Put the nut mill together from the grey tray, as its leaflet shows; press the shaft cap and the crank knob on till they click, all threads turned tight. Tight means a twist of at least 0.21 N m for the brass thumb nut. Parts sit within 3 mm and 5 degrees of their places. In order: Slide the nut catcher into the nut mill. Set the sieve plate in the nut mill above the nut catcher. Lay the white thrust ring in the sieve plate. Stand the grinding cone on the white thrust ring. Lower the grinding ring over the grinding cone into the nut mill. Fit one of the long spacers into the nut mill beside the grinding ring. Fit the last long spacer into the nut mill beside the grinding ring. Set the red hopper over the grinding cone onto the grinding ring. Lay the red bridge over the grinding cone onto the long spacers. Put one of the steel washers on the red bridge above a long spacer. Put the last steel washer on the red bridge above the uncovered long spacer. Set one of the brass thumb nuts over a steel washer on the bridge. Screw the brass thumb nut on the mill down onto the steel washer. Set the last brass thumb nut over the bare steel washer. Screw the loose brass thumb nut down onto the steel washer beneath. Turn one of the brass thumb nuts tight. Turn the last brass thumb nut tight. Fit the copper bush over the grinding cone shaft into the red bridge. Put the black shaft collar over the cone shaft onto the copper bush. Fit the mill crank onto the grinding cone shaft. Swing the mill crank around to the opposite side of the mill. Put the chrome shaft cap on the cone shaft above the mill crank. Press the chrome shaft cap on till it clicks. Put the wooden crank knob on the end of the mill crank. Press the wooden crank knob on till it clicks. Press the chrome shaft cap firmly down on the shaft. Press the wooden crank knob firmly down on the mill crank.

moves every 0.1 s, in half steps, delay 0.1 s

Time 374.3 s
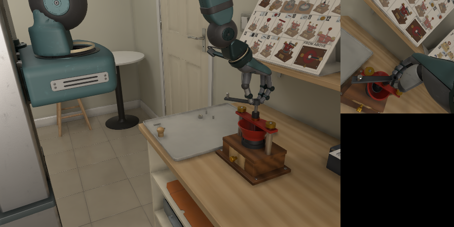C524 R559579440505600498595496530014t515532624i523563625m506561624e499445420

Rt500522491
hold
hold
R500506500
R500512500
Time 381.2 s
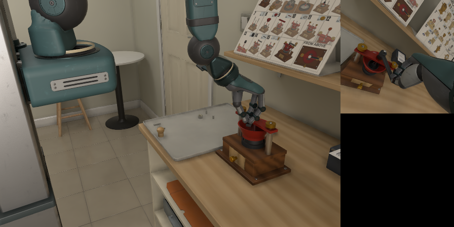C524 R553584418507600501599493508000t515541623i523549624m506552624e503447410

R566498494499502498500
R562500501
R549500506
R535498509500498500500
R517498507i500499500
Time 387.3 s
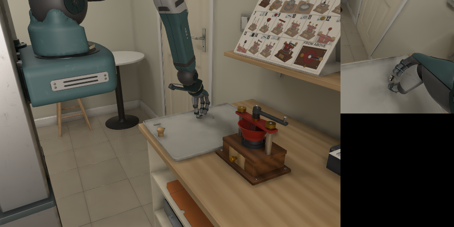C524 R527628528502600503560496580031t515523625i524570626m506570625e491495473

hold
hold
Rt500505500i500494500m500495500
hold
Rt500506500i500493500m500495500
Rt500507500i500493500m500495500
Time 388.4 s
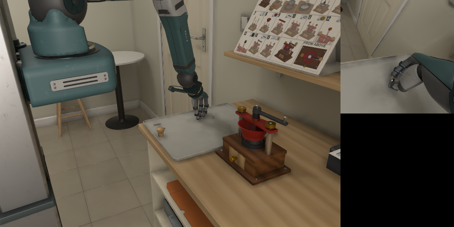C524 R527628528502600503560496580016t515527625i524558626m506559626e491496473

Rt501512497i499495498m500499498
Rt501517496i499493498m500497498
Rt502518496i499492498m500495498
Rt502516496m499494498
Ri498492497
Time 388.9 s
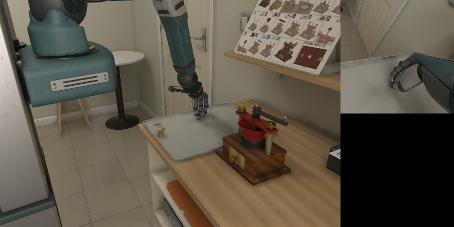C524 R527628528502600503560496580014t515530625i525558626m507560625e491496473

hold
hold
R500468500
R502436495
R512418473500504500500
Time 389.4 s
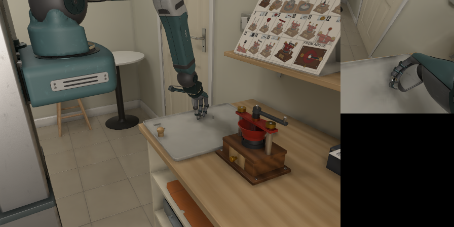C524 R527622528502600503560496580014t514530625i524558626m506559625e490490472

R522422441500510500500
R530432422500514500500
R534442410500516500500
R536450403498518501500
R537452400498520501500
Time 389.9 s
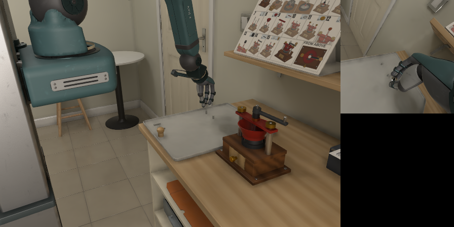C524 R534605508503600503569496572014t514530625i524558626m506559625e494471461

R539452401500520500500
R539452401500520500500
R539454401498522501500
R539454399498522501500
R539454399498522501500
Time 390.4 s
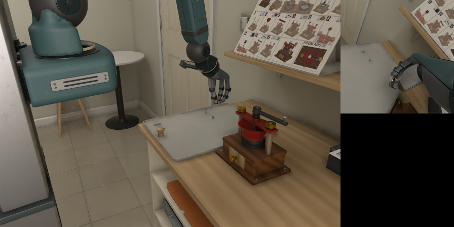C524 R543593483503600503581496558014t514530625i524558626m506559625e498458446

R539452399500522500500
R537452400500522500500
R537452400500524500500
R539454399498524501500
R539456399498522501500
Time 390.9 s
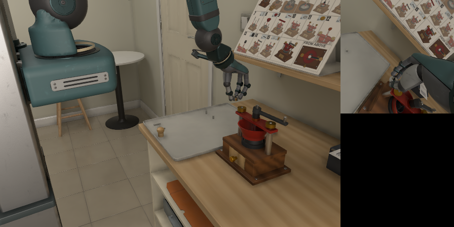C524 R552582461504600502591496541014t514530625i524558626m506559625e497447430

R535464407498522501500
R531476419500520500500
R522494441500514500500
R513510464
R507512483497502499500
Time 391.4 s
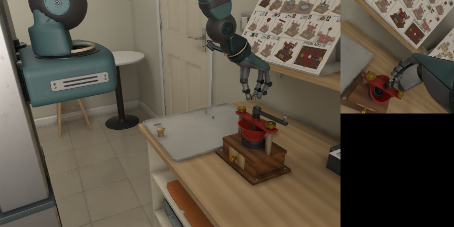C524 R559576441503600502596496526014t514530625i524558626m506559625e497443420

hold
R501500497
hold
hold
hold
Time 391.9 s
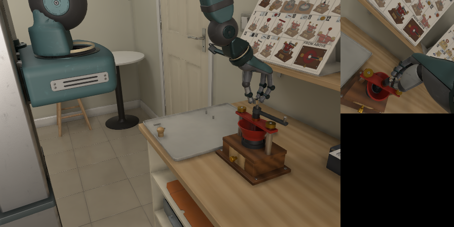C524 R559577440504600501596496526014t514530625i524558626m506559625e498444420

hold
R503502501
R503506503
R503510503
R501512502
R500512500
R500510500
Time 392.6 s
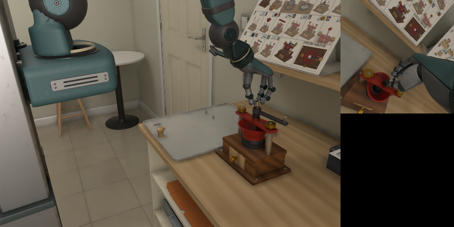C524 R560579440504600501596496526014t514530625i524558626m506559625e500446420

Ri498491497m500494497
hold
hold
R498496501
R498490501
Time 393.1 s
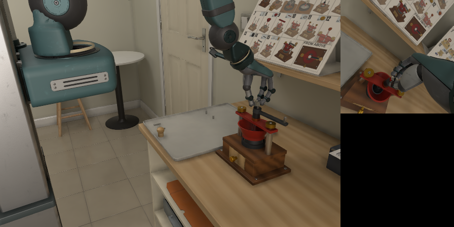C524 R560580440504600501596496526013t514530625i525557626m506559624e500446420

R500486500
R500486500
hold
hold
hold
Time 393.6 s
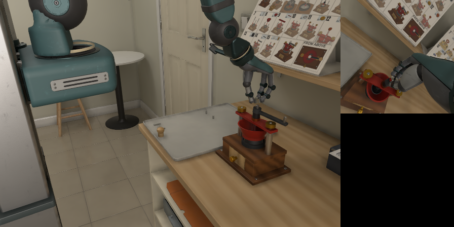C524 R560577441504600501596496526013t514530625i525557626m506559624e498444420

hold
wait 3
R500504500
R499508498
R499510498
R500510500
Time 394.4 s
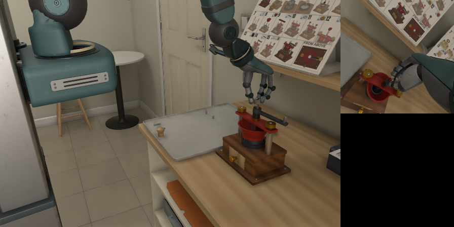C524 R560578440504600501596496526013t514530625i525557626m506559624e499445420

R500510500
R500510500
hold
Ri497490496m501496498
hold
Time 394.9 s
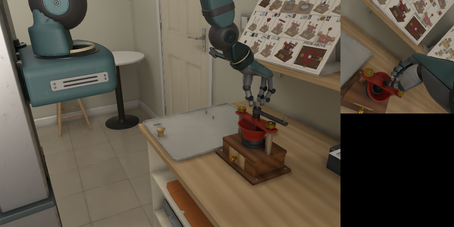C524 R560580440504600501596496526013t514530625i525557626m506559624e500446420

hold
R498496501
R498488501
R500486500
R500486500
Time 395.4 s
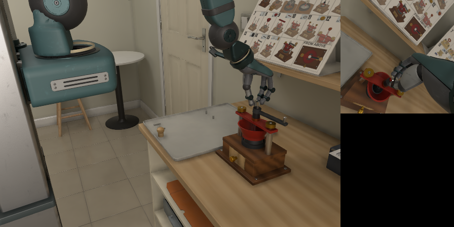C524 R560578440504600501596496526014t514529625i524557625m507559624e499445420

hold
hold
hold
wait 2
Rt504515496
hold
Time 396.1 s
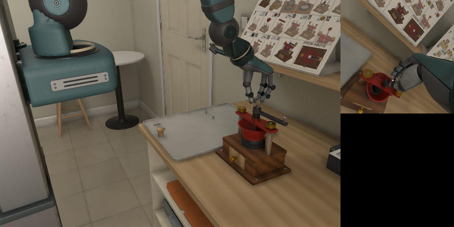C524 R560577440504600501596496526014t514529625i524557625m507559624e498444420

hold
R500504500
R500508500
R500510500
R500510500
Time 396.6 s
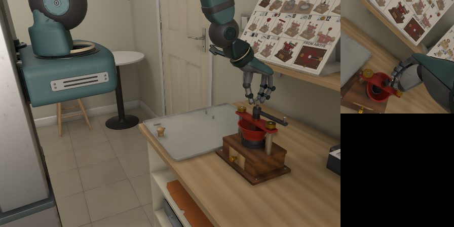C524 R560578440504600501596496526014t515529625i524557625m507559624e499445420

R498510501
R498508501
R500506500
hold
hold
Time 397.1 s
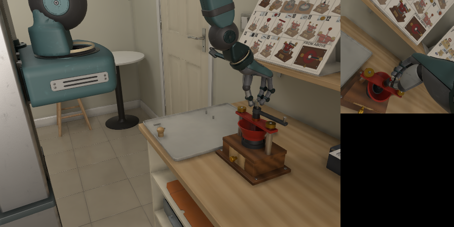C524 R560580440504600501596496526013t515529625i524557625m507559624e500446421

hold
R498498501
R498492501
hold
R500496500
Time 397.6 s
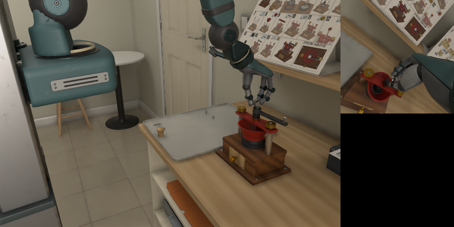C524 R560579440504600501596496526014t515529625i524557625m507559624e499446420

hold
hold
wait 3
R503488497503510509500
R507476495508518516500
R509470495509518518500t502516495i498491497m499496499
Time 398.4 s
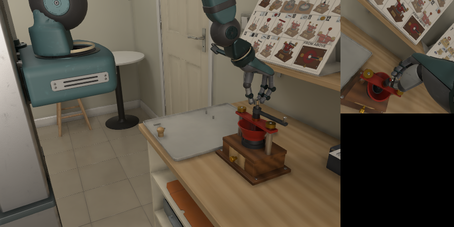C524 R560576440497600504598502518014t515529625i524557625m507559624e498444419

R509474495505516515500
R505486496503510509500
hold
hold
hold
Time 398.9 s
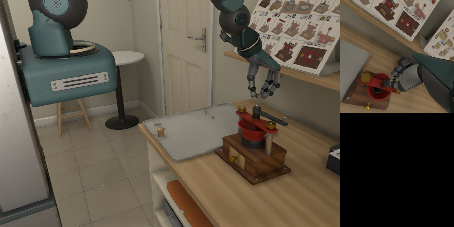C524 R561573440491599507599508513013t514530624i524558626m506560625e496442418

hold
hold
hold
R500514500
R500528500
R500530500
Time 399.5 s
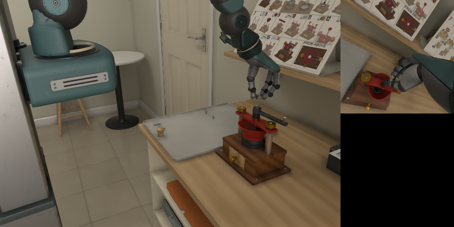C524 R561576440491599507599508513013t514530624i524558626m506560625e498444419

R500524500t503514496i498489496m500494498
R497516499
R497512499
R500508500
hold
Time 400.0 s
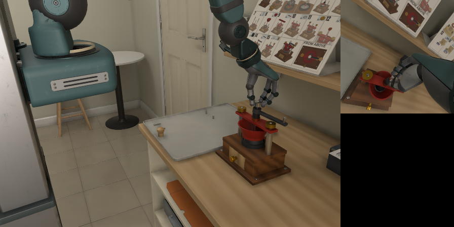C524 R561580440491599507599508513013t515530625i525558626m506559625e501446419

hold
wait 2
R498502501
hold
R497502503500498500500
R495502504
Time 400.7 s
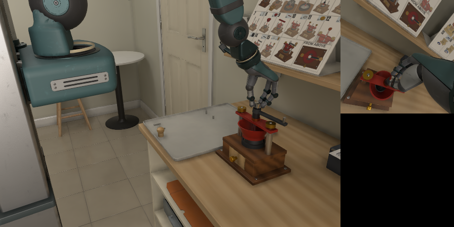C524 R561581440491599507599508513013t515530625i525558626m506559625e501447420

hold
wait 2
Rt501507498i498494498m500497499
Rt499500500i500499500m500499500
Rt500498500i500502500m500502500
Rt500497500i500504500m500504500
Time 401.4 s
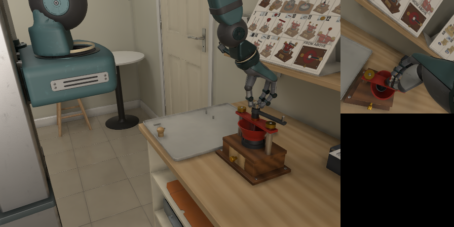C524 R560581440491599507599508514017t514528625i525559626m506561625e501447420

Rt501494500i500512500m500508500
Ri499510500m500508500
Rt501499500i499506500m500505500
hold
Ri500499500
